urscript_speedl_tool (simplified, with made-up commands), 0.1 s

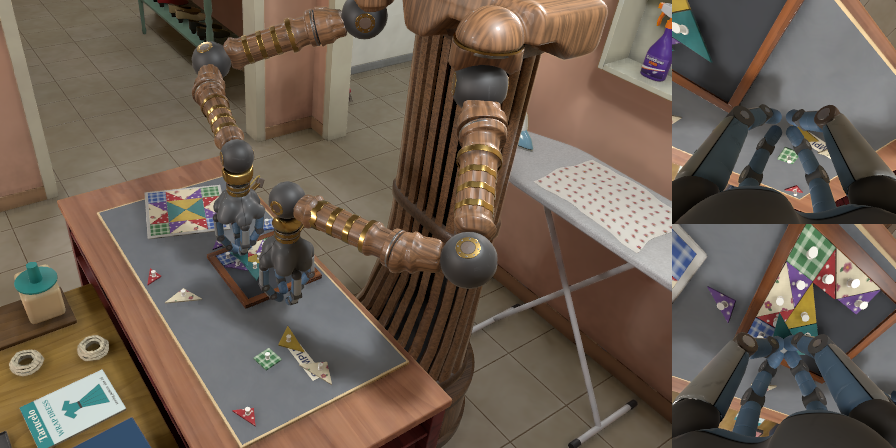R -193 1121 1350, 0 100 -1, 36 -1 -93, 5, tips 0 -12 178, 12 0 178, 0 12 179, -13 0 178. L -59 1109 1165, 1 100 1, 90 -1 44, 16, tips 0 18 179, 19 0 179, 0 -18 178, -18 0 178. Base. Camera 2078, 3 61 79, 100 -6 0

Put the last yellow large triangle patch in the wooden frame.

right: speedl(in_tool([0.174, 0.092, 0.000, 0.01, -0.02, -1.08]), a=5)
right: rq_move(255)
right: set_thumb([0.000, 0.000, 0.000])
right: set_index([0.000, 0.000, 0.000])
right: set_middle([0.000, 0.000, 0.000])
right: set_ring([0.000, 0.000, 0.000])
left: speedl(in_tool([-0.220, -0.086, -0.004, 0.03, 0.00, 0.50]), a=5)
left: rq_move(234)
left: set_thumb([0.000, 0.000, 0.000])
left: set_index([0.000, 0.000, 0.000])
left: set_middle([0.000, 0.000, 0.000])
left: set_ring([0.000, 0.000, 0.000])
set_base([0.000, 0.000, 0.00])
